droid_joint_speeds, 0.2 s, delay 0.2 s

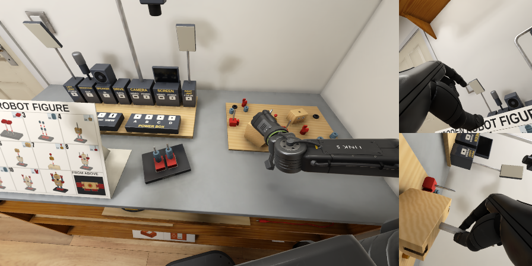R joints 88 80 -116 139 -15 -70 40, 481 -330 961, 62 -66 -43, 78 60 20, 0, tips 14 29 104, 14 45 105, 5 38 53, -9 36 47, -18 35 43. L joints 141 111 -116 137 47 -38 55, 460 361 1177, 78 -19 -60, -62 -13 -77, 36, tips 13 -6 104, 13 -73 105, 5 -37 62, -8 -34 55, -18 -33 50. Torso joints 684. Base. Head -12 48. Camera 129 -17 1353, 65 -14 -74, -21 -98 0

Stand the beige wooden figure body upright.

[0.08, -0.16, 0.06, -0.10, 0.39, -0.08, -0.29, 1.00, 0.000, 0.000, 0.000, 0.000, 0.000, 0.000, 0.000, 0.000, 0.000, 0.000, 0.000, 0.000, 0.000, 0.000, 0.000, 0.00, 0.00, 0.00, 0.00, 0.00, 0.00, 0.00, 0.55, 0.000, 0.000, 0.000, 0.000, 0.000, 0.000, 0.000, 0.000, 0.000, 0.000, 0.000, 0.000, 0.000, 0.000, 0.000, 0.000, 0.000, 0.000, 0.00, 0.00, 0.00]
